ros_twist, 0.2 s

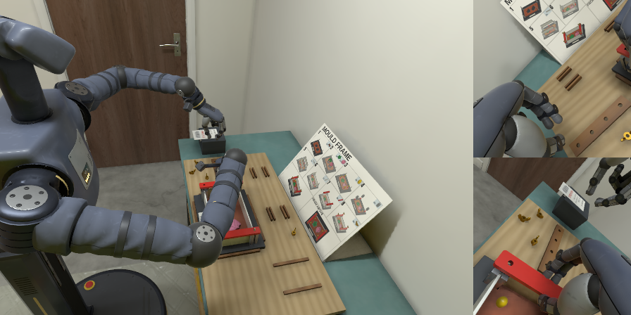R 518 104 108, 2 4 -100, 1 100 4, 18, tips 15 29 124, 24 63 125, 7 62 126, -10 43 56, -21 40 55. L 520 295 183, 0 0 -100, -98 22 0, 13, tips 15 -33 124, 24 -61 125, 6 -61 125, -10 -40 66, -21 -39 60. Base. Camera 328 -667 847, 23 75 -62, 97 -24 7

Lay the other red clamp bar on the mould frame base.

right_twist: {linear: {x: 0.002, y: -0.002, z: -0.019}, angular: {x: 0.00, y: 0.00, z: 0.00}}
right_gripper: {position: 0.004}
right_thumb: {thumb_x: 0.000, thumb_y: 0.000, thumb_z: 0.000}
right_index: {index_x: 0.000, index_y: 0.000, index_z: 0.000}
right_middle: {middle_x: 0.000, middle_y: 0.000, middle_z: 0.000}
right_ring: {ring_x: 0.000, ring_y: 0.000, ring_z: 0.000}
right_little: {little_x: 0.000, little_y: 0.000, little_z: 0.000}
left_twist: {linear: {x: 0.000, y: 0.000, z: 0.000}, angular: {x: 0.00, y: 0.00, z: 0.00}}
left_gripper: {position: 0.013}
left_thumb: {thumb_x: 0.000, thumb_y: 0.000, thumb_z: 0.000}
left_index: {index_x: 0.000, index_y: 0.000, index_z: 0.000}
left_middle: {middle_x: 0.000, middle_y: 0.000, middle_z: 0.000}
left_ring: {ring_x: 0.000, ring_y: 0.000, ring_z: 0.000}
left_little: {little_x: 0.000, little_y: 0.000, little_z: 0.000}
cmd_vel: {linear: {x: 0.000, y: 0.000}, angular: {z: 0.00}}
